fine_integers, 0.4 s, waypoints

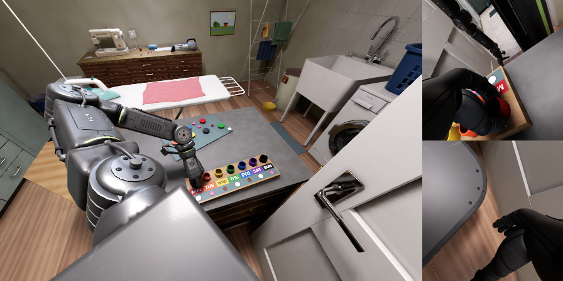R 41 -261 355, -49 -8 -87, 87 -2 -48, 81, tips 13 -10 103, 18 89 104, 3 90 105, -11 90 102, -24 88 86. L 233 316 825, 0 0 -100, 23 97 0, 27, tips 12 -19 104, 21 -57 105, 5 -59 105, -9 -36 47, -18 -35 43. Base. Head 48 47. Camera 104 61 1362, 46 51 -73, 74 -67 0
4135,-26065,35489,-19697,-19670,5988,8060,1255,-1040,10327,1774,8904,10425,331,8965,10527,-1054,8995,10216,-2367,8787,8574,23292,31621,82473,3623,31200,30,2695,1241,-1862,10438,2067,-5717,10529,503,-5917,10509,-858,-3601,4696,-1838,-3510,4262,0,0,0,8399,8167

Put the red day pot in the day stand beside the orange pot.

4147,-26083,35471,-19692,-19667,5985,8060,1252,-1034,10330,1776,8898,10428,330,8961,10528,-1056,8989,10218,-2368,8783,8577,23277,31639,82429,3616,31193,53,3619,1208,-1337,10447,2095,-6222,10526,503,-6418,10513,-809,-3465,4728,-1805,-3510,4253,-37,16,0,8392,8165
